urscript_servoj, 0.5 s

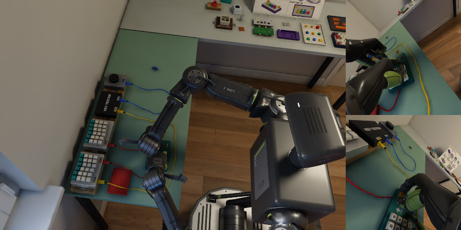R joints 96 18 -113 85 82 -105 154, 495 -169 47, -2 -4 -100, 2 -100 4, 17, tips 15 29 124, 24 61 125, 6 61 125, -10 41 66, -21 39 59. L joints 45 11 -50 92 65 -74 -31, 438 -75 12, 1 -11 -99, -7 99 -11, 0, tips 33 -78 94, 29 -110 121, 6 -40 64, -10 -38 59, -22 -38 55. Torso joints 406. Base. Camera 379 390 1140, 3 -55 -84, -99 -12 4
servoj([1.6770, 0.3080, -1.9773, 1.4920, 1.4288, -1.8384, 2.6948]) # right
rq_move(210) # right
set_thumb([0.015, 0.029, 0.124]) # right
set_index([0.024, 0.061, 0.125]) # right
set_middle([0.006, 0.061, 0.125]) # right
set_ring([-0.010, 0.041, 0.066]) # right
set_little([-0.021, 0.039, 0.059]) # right
servoj([0.7790, 0.2000, -0.8650, 1.6019, 1.1267, -1.2967, -0.5355]) # left
rq_move(255) # left
set_thumb([0.033, -0.078, 0.094]) # left
set_index([0.029, -0.110, 0.121]) # left
set_middle([0.006, -0.040, 0.064]) # left
set_ring([-0.010, -0.038, 0.059]) # left
set_little([-0.022, -0.038, 0.055]) # left
set_torso([0.406])
set_base([0.000, 0.000, 0.0000])

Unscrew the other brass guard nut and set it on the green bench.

servoj([1.7488, 0.4312, -2.0547, 1.7859, 1.1724, -1.6373, 2.3986]) # right
rq_move(255) # right
set_thumb([0.017, 0.048, 0.119]) # right
set_index([0.023, 0.055, 0.122]) # right
set_middle([0.005, 0.055, 0.121]) # right
set_ring([-0.010, 0.041, 0.060]) # right
set_little([-0.020, 0.039, 0.054]) # right
servoj([0.7851, 0.1941, -0.8894, 1.5848, 1.0975, -1.3132, -0.5261]) # left
set_thumb([0.033, -0.079, 0.094]) # left
set_index([0.026, -0.096, 0.126]) # left
set_little([-0.022, -0.038, 0.054]) # left
